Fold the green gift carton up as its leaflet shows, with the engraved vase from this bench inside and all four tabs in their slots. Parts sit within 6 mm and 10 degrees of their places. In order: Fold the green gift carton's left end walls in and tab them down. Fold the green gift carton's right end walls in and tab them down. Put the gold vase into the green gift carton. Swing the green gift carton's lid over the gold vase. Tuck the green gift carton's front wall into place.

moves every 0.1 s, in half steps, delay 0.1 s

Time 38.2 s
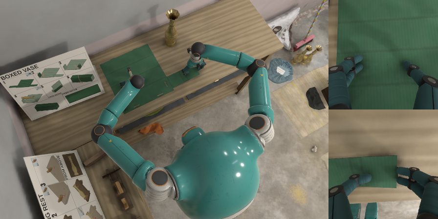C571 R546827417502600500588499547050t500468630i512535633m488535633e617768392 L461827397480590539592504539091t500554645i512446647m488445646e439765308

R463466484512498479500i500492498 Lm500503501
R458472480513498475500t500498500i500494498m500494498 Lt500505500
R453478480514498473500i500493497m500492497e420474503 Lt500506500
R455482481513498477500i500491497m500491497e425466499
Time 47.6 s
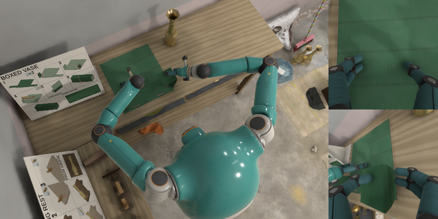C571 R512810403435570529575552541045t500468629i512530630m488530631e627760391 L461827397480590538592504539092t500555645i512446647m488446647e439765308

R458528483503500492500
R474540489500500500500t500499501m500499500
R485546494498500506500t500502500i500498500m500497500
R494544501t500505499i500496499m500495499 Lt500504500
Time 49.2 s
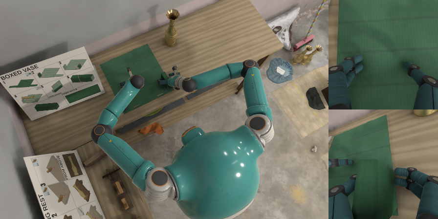C571 R506823402452572549585525546044t500469630i512530630m488530631e608770393 L461827397480590539592504539092t500555645i512446647m488445646e439765308

R488484506522502472500t500499500
R484500501520502475500 Lm500500501
R480512498516500480500
R485514497
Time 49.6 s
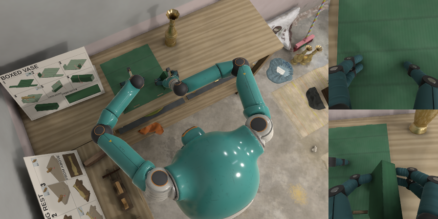C571 R504821402466571561588500548045t500468630i512530630m488531631e595765393 L461827397480590538592504539092t500555645i512446647m488446647e439765308

R493508500502500497500
hold
hold
R504512505m500498500
R512522508
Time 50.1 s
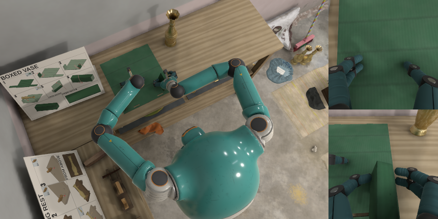C571 R503822402468571563588496548045t500468630i512530630m488531631e590766392 L461827397480590538592504539092t500555646i512446647m488446647e439765308

R513526509
R510524510m500500499
R510522510m500501500
R510522510
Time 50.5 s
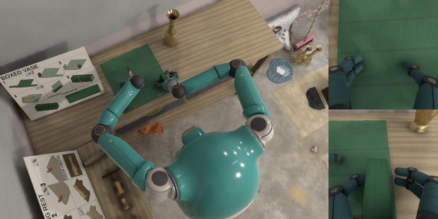C571 R505826403468571563588497548045t500468630i512530630m488530631e593768392 L461827397480590538592504539092t500556646i512446647m488446647e439765308

R508524510 Lm500499500
Rt500501500 Lt500503500
R505520511
Rt500502499
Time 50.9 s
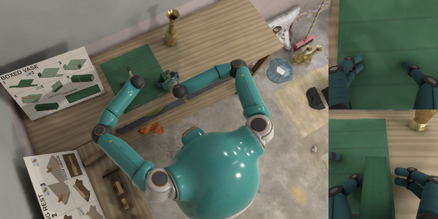C571 R506826403468572562588497548046t500467630i512530630m488530631e594768392 L461827397480590539592504539092t500556646i512446647m488446647e440765308

hold
R510514514506500495500t500503499
R515508517511500488500
R516506519513500485500
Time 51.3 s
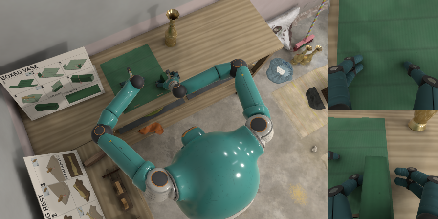C571 R507826403471572563587494548046t500467630i512530630m488530631e593767392 L461827397480590539592504539092t500555646i512446647m488446646e440765308

R515508517512500486500
R511508515509500487500
R510508514509500487500
R510508514509500487500
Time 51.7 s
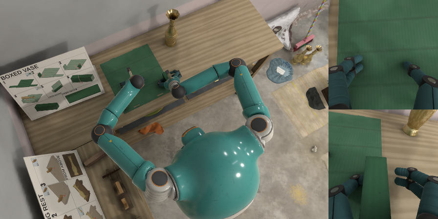C571 R510826405477570567586482548044t500469629i512530630m488530631e592766392 L461827397480590539592504539092t500555645i512446647m488446646e439765308

R510510514509502487500t500501500 Lm500500501
Lm500500501
R506514512502502497500t500504500 Lm500499500
R503518509497502508500 Lm500499500
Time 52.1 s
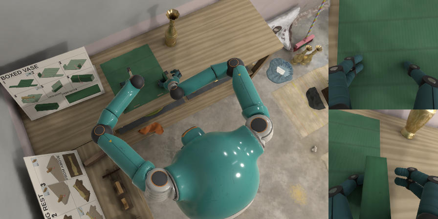C571 R510825406481569570584475547047t500466629i512530630m488530631e589765392 L461827397480590539592504539092t500556646i512446647m488446647e440765308

R498522506491502516500t500505500 Lt500502500
R500522507495502511500
Rt500503500
R502518511502500501500
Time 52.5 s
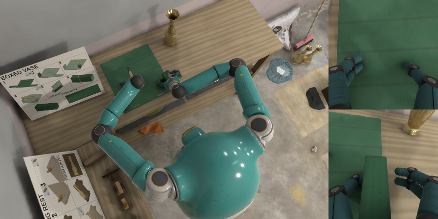C571 R510826405477571567586484548044t500469630i512530630m488530631e592766392 L461827397480590539592504539092t500555645i512446647m488445646e439765308

Lm500500501
hold
hold
R502518511500502507500t500501500
R500518510495502514500
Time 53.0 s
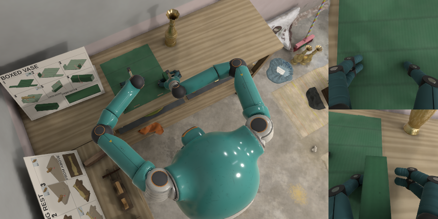C571 R509826405476571566586484548043t500470630i512530630m488530631e592766392 L461827397480590539592504539092t500555645i512446647m488446647e440765308

R500518510495500518500
R500518510496500517500t500499500
R500518510498500510500
R500518510t500498500 Lm500501500
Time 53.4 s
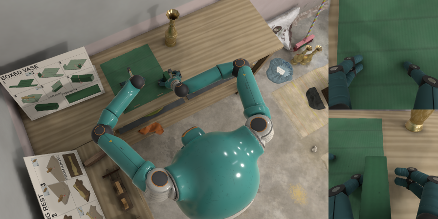C571 R509826405469572562588496548043t500470630i512530630m488530631e597767393 L461827397480590539592504539092t500555645i512446647m488445647e440765308

hold
hold
R499504509501500506500
R499492504497500508500 Lt500502500
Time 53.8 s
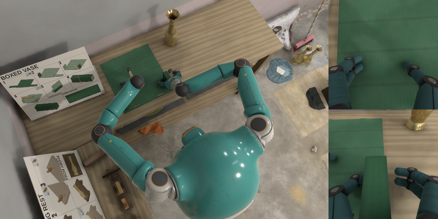C571 R509826405467572562587498548045t500469630i512530630m488530631e598767393 L461827397480590539592504539092t500556645i512446647m488446646e440765308

R504482488495500504500
R508474467492500497500 Lm500501501
R516472453490500493500e497474505 Lt500502500
R521476449490500490500e498474503
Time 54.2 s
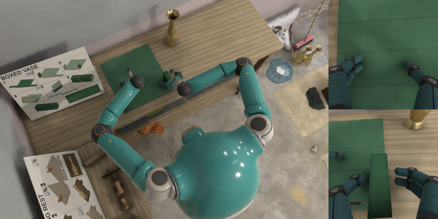C571 R511821400467575558587501548045t500468630i512530630m488530631e599766393 L461827397480590538592504539092t500555645i512446647m488445646e439765308

R526478448488500492500
R530480450487500494500 Lm500501501
R537494467487500494500 Lt500501500
R541504490488500492500
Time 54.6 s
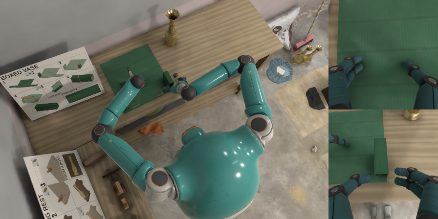C571 R517817388471581551587501549045t500468630i512530630m488530631e600761394 L461827397480590538592504539092t500555645i512446647m488446646e440765308

R544518511490502493500
R542526524492502494500 Lt500501501
R525520520
Lm500502501
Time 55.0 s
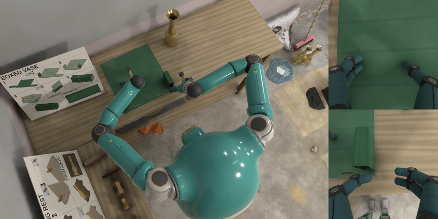C571 R526819390475585547588500548045t500468630i512530630m488530631e609760394 L461827397480590538592504539092t500555645i512446647m488445646e440765308

hold
hold
R494502513 L498530496t500502500
R487498525 L498534496
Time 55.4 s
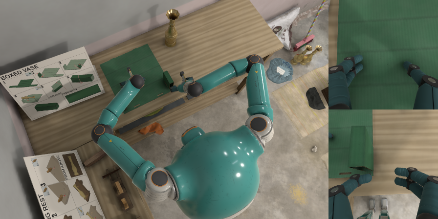C571 R527820391475585547588500548045t500468630i512530630m488530631e610760394 L461827397480590538592504539092t500555646i512446647m488445647e440765308

R485488529
R485480526 Lm500502501
R484472530499500502500
R482470534
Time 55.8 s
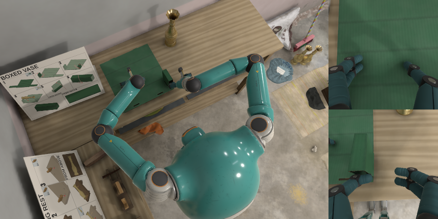C571 R524817395475585546587500549044t500469629i512530630m488530631e609758394 L461827397480590539592504539092t500555645i512446647m488445647e440765308

R482470536 Lm500503501
R481470538
R479474541t500498501
R478478543
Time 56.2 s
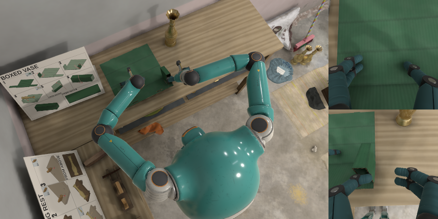C571 R521810402474585546587500549044t500469629i512530630m488530631e609754395 L461827397479590539592504539092t500555645i512446647m488446647e440765308

R476482545
R476488545
R478494546t500499502 Lt500501501
R478498546
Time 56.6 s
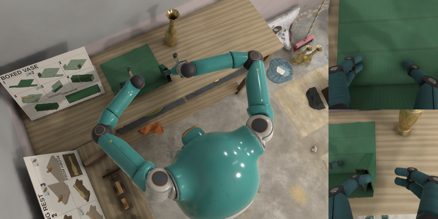C571 R516807410474585546587500549045t500469629i512530630m488530631e606752395 L461827397479590539592504539092t500555645i512446647m488446647e440765308

R478502546t500499502
R478504543
R479508541e480498501
R483510535
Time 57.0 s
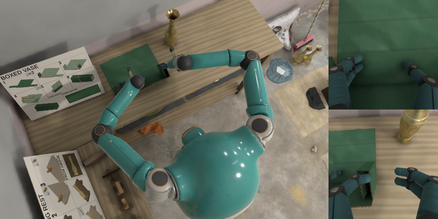C571 R512806417474585545587501549045t500468630i512530630m488530631e603752395 L461827397480590539592504539092t500555646i512446647m488445647e440765308

R501508503
R517502468 Lt500501500
R528504449
R530512443t500499501 Lm500503501
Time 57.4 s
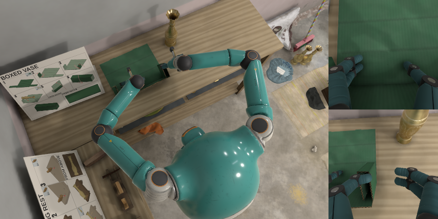C571 R513806415474585546587501549045t500469630i512530630m488530631e603752395 L461827397480590539592504539092t500555646i512446647m488446646e439765308

R529518444
R528522446
R529514444
R529504447t500499500
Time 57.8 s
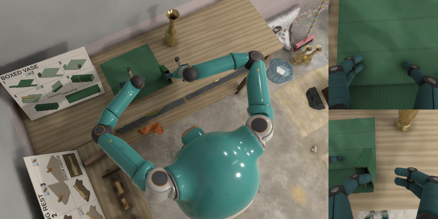C571 R520809403474585546587500549045t500468630i512530630m488530631e608753395 L461827397480590539592504539092t500555645i512446647m488445646e439765308

R518500466t500500499
Lm500504501
hold
hold
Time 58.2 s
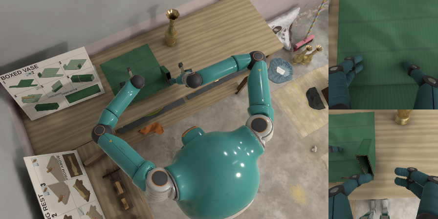C571 R524808397474585546587500548045t500468630i512530630m488530631e610753395 L461827397480590539592504539092t500555645i512446647m488446646e439765308

hold
R501486496t500498502i500504503m500504503 L499496497t500504501i500497500m500501502
R506470492t500495508i500512514m500512514 L499456497m500500502
R517460497502498501500t500485515i500515514m500515514 L500418500t500503500m500498501
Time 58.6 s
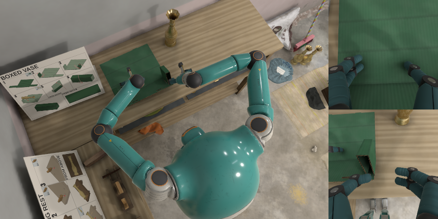C571 R524807396474585546587500549049t500467631i512533633m488533633e610753395 L461825397480591537592505539095t500558646i512445647m488446648e439764308

R529462503503498502500t500477512i500524510m500523510 L499404497t500500499m500498499
R544474514505496503500t500479507i500517504m500517504e556474490 L498410492501500498500m500498499
R552484524505494503500e573476485 L491416484502498494500t500496500i500502500m500500499
R554488530507494505500t500494500 L476438461505498489500t500495500m500499499
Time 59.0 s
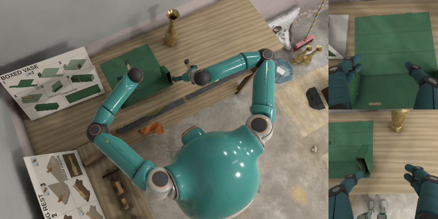C571 R531798398471583548586500551098t500442646i512557646m488557647e618747394 L461804396480590538592503539097t500559645i512444647m488444647e437754308

R556488531507494505500 L461462437511496481500t500490501i500506501m500504501
R556488531508492503500i500501500 L452484418513494475500t500499500i500502500m500501500
R556486529508492503500 L448496413514494473500t500495500i500505500m500505500
R554488530507494505500 L448502413514494473500t500502500i500500499m500500499
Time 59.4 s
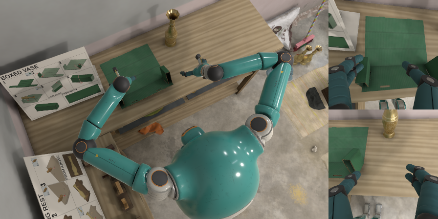C571 R543795405466579551583500555102t500439646i512559646m488559647e635743389 L453796381492589546590487542088t500552646i512448647m488446647e427750291

R556486531508494506500 L448502413514494473500t500503500i500498500
R556486531508494506500 L448502413514496473500e481474363
R557486530507492505500 L448502413514496473500
R556486531507492505500 L449502411514494473500i500499500
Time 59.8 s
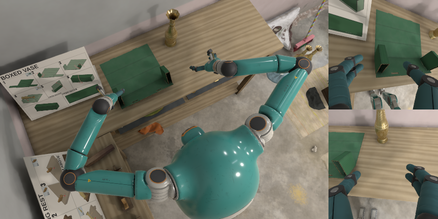C571 R555792412460574554580500559103t500439646i512559646m488559647e651738379 L441796362507583556583465543091t500555646i512447647m488446647e420748261

R553484529507494505500 L452500418514494476500
R532492517 L469502450
R510500507502500501500 L489502485502500494500
L498504503499500497500
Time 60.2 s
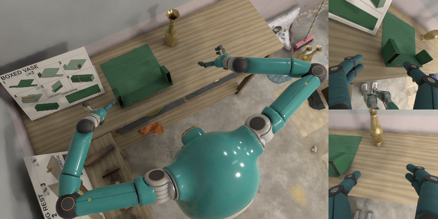C571 R563788417456571555578500562103t500439646i512559646m488559647e661732369 L434795349515576563576451542091t500555646i512446647m488446646e423739238

hold
hold
hold
hold
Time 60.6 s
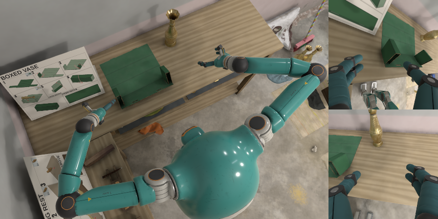C571 R563789417456571555578500562103t500439646i512559646m488559647e661733369 L434795349516576563576450542091t500555646i512446647m488446646e423739239

R500502500 L500502500
R501502498
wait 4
Rt500498500i500502500m500503500
Rt500493501i500507501m500507501
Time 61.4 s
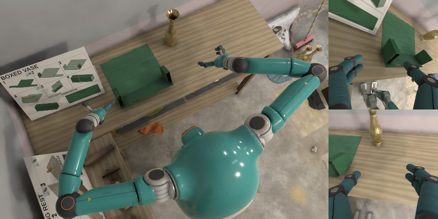C571 R563789417456571555578500562103t500439646i512559646m488559647e661732369 L434795349516576562576450542091t500555646i512446647m488446646e423739238

Rt500490500i500511500m500512500
Rt500491500i500511500m500511500
Rt500493499
Ri500504500
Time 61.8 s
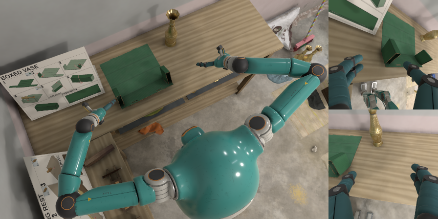C571 R563789417456571555578500562126t500428646i512572647m488573647e661732369 L434795349516576562576450542091t500555646i512446647m488446646e423739238

Ri500501500
Rt500499500
hold
L498500496 B501500499
L495500489500498500500 B502499496
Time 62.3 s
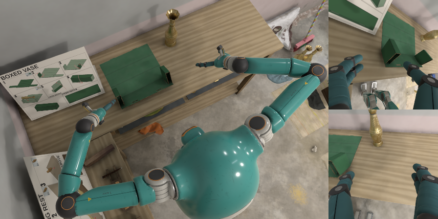C571 R563789417456571555578500562126t500425645i512574647m488574647e661732369 L434795349516576562576450542091t500555646i512446647m488446646e423739238

L491500482500496500500 B502498493
L491502474500496500500 B503498490
L489500466500496500500 B504497488
L483500460500494500500 B505496485
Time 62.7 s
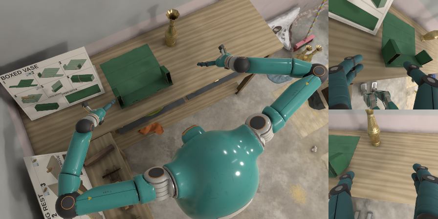C571 R566789418457571556580500561126t500425645i512574647m488574647e663733368 L433795349516576563576450542091t500555646i512446647m488446646e423736239

L481502456500492500500 B506496483
L482500453500492500500 B507496481
L480500448498492499500 B507495480
L478502443498492499500 B507495479
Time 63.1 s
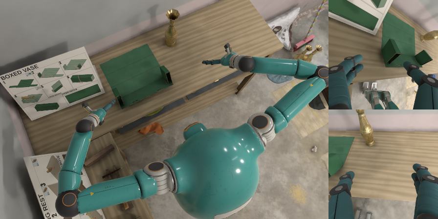C571 R573789420460571558582500557126t500425645i512574647m488574647e668732366 L433795349515576563576450542091t500555646i512446647m488446646e426727241

L477500443500492500500 B508495478
L476500441500492500500 B508494477
L475500441500492500500 B508494477
L478498442500492500500 B508495477
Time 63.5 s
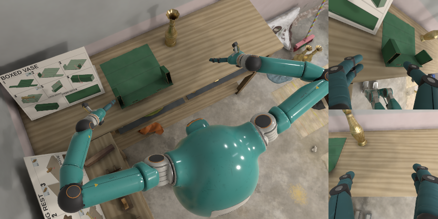C571 R584789423464571561586500551126t500425645i512574647m488574647e675732362 L433796349516576563576450542091t500555646i512446647m488446646e432717246

L479498443500490500500 B507495478
L477502445500490500500 B507495479
L480502447498492499500 B507495481
L483500454498494499500 B506496482
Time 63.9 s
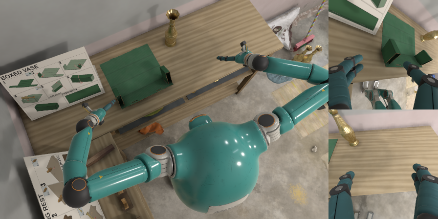C571 R594789425468571563589500545126t500425645i512574647m488574647e681732358 L433795349515576563576450542091t500555646i512446647m488446646e437711250

L484500459500494500500 B505496484
L484500464 B505497486
L488500470500496500500 B504497489
L490500479 B503498491
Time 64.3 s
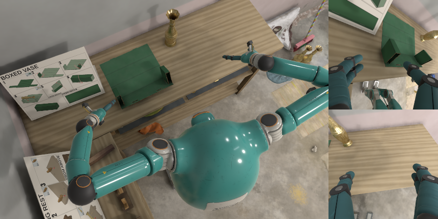C571 R602789426471571564591500540126t500425645i512574647m488574647e685732355 L434795349516576563576450542091t500555646i512446647m488446646e441710251

L495500485500498500500 B502499494
B501499497
L497500497
hold
